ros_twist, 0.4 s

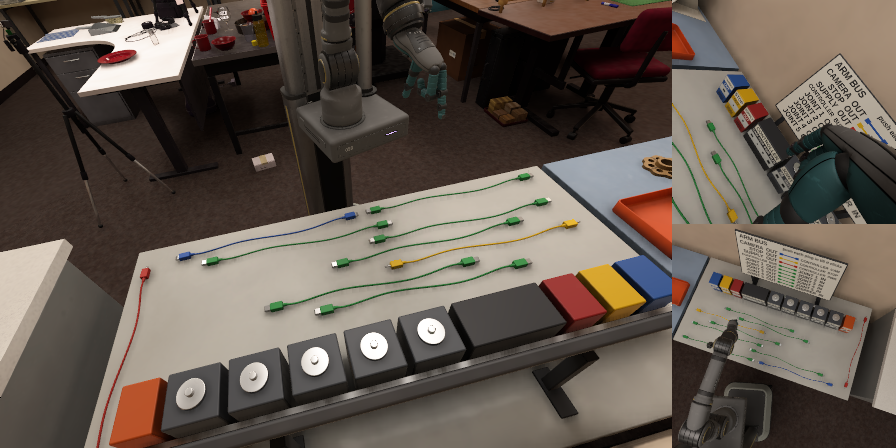R 508 -59 342, 0 0 -100, 100 0 0, 61, tips 13 -11 103, 13 89 104, 5 37 62. Base. Camera 924 -425 611, -64 26 -72, 46 88 -9

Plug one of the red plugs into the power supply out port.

twist: {linear: {x: 0.001, y: -0.001, z: 0.000}, angular: {x: 0.00, y: 0.00, z: 0.00}}
gripper: {position: 0.061}
thumb: {thumb_x: 0.000, thumb_y: 0.000, thumb_z: 0.000}
index: {index_x: 0.000, index_y: 0.000, index_z: 0.000}
middle: {middle_x: 0.000, middle_y: 0.000, middle_z: 0.000}
cmd_vel: {linear: {x: 0.020, y: -0.275}, angular: {z: -0.183}}
